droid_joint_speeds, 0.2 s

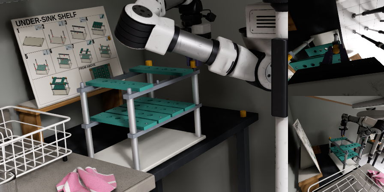R joints -55 111 62 129 56 97 9, 536 -93 1124, 0 0 -100, -100 0 0, 22. Torso joints 662. Base. Camera -320 1098 1406, 65 -72 -25, -75 -65 -9

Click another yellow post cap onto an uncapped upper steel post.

[0.00, -0.03, 0.05, 0.05, 0.05, -0.04, -0.02, 1.00, 0.000, 0.000, 0.000, 0.00]
